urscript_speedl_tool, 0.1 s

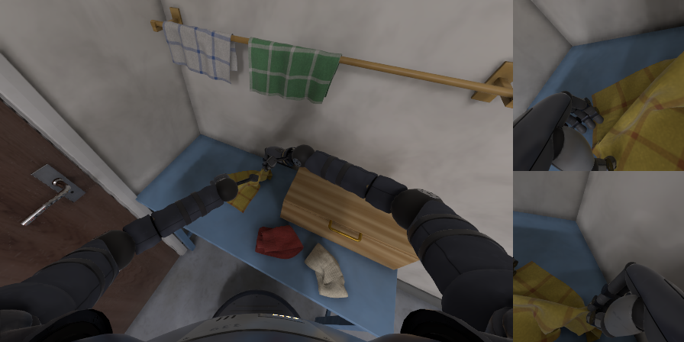R 38 627 510, -30 95 2, -39 -14 91, 0, tips 15 36 125, 20 49 125, 4 48 125, -13 47 122, -27 49 110. L -119 696 432, 2 100 5, 42 4 -91, 48, tips 15 -15 124, 21 -79 125, 4 -78 125, -13 -79 121, -27 -81 109. Base. Head 0 52. Camera 720, 0 79 61, 100 0 0

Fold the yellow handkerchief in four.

speedl(in_tool([0.000, 0.000, 0.000, 0.00, 0.00, 0.00]), a=5) # right
rq_move(255) # right
set_thumb([0.000, 0.000, 0.000]) # right
set_index([0.000, 0.000, 0.000]) # right
set_middle([0.000, 0.000, 0.000]) # right
set_ring([0.000, 0.000, 0.000]) # right
set_little([0.000, 0.000, 0.000]) # right
speedl(in_tool([-0.005, 0.001, 0.024, 0.00, 0.00, 0.00]), a=5) # left
rq_move(127) # left
set_thumb([0.000, 0.000, 0.000]) # left
set_index([0.000, 0.000, 0.000]) # left
set_middle([0.000, 0.000, 0.000]) # left
set_ring([0.000, 0.000, 0.000]) # left
set_little([0.000, 0.000, 0.000]) # left
set_base([0.000, 0.000, 0.00])
set_head([0.00, 0.00])
